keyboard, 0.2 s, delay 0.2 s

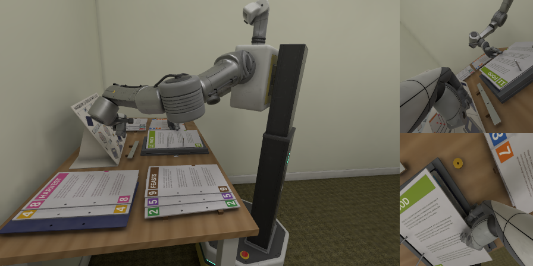R -119 365 1148, 50 39 -77, -16 92 36, 9, tips 17 43 133, 24 70 135, 8 67 135, -11 46 61. L -329 308 843, -5 93 37, 12 38 -92, 0, tips 22 -47 87, 19 -50 134, 6 -47 80, -11 -43 72. Base. Camera 1180, 2 31 95, 100 -6 0

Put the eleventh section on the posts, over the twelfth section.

R> f3 w2 i5 j3 z17 thumb -1 -1 1 index 1 -2 0 middle -1 1 1 ring 0 0 2
